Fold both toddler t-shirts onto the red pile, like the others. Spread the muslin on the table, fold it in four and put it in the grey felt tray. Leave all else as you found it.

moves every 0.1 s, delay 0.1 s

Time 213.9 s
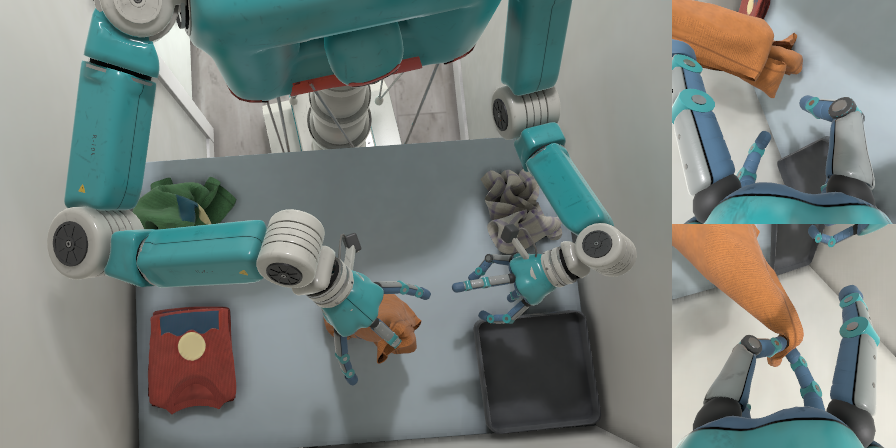C583 R518690235559565452550424459000t500495621i576500622m500508622r425500622e419682265 L560734247427560468479525595050t500532623i596500609m500468623r404500609e581730329

R505499503501493503500 L495495499507494509500
R505499503501494502500 L495495499507495510500
R506499503501494502500 L496495499506495510500
R506499502501494502500 L496495499506495508500
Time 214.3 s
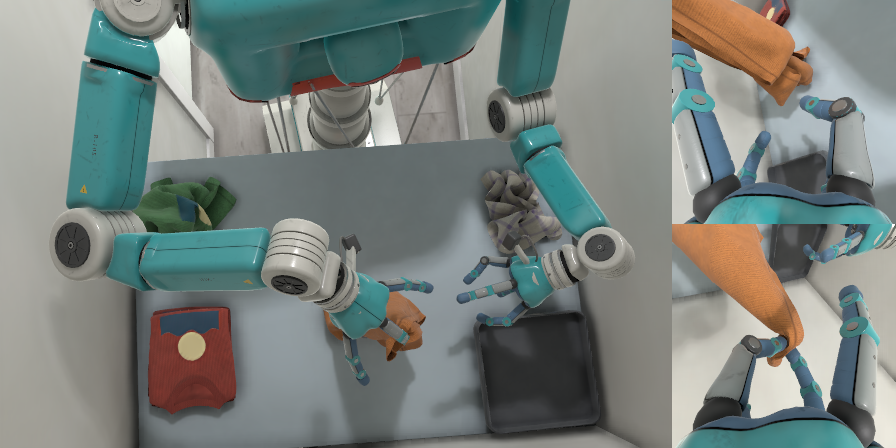C583 R520691236560568458557427463000t500495621i576500622m500508622r425500622e421681265 L558733246421552468469511594050t500532623i596500609m500468623r404500609e578730328

R504499502500495502500 L497496499505495507500
R503499502500496501500 L498496499504496506500
R502499502501497501500 L498497500503498504500
R501498501 L499498501501499502500
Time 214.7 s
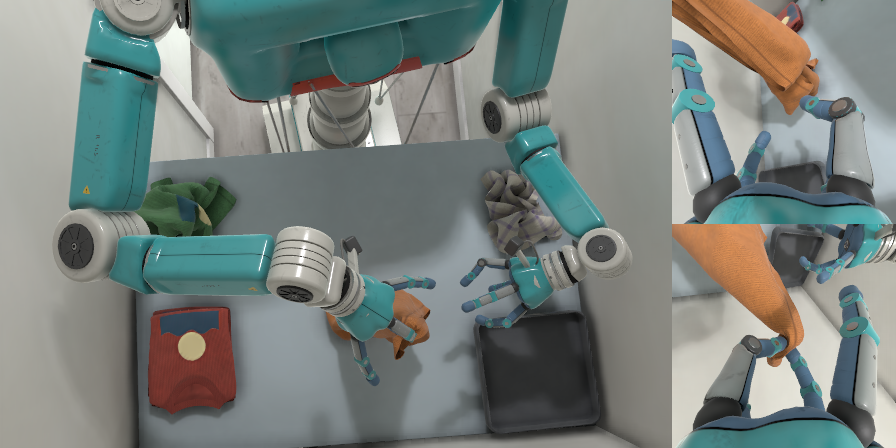C583 R522691236561570463561428466000t500495621i576500622m500508622r425500622e422680264 L557732246418547467463502593050t500532623i596500609m500468623r404500609e576730328

hold
hold
hold
hold
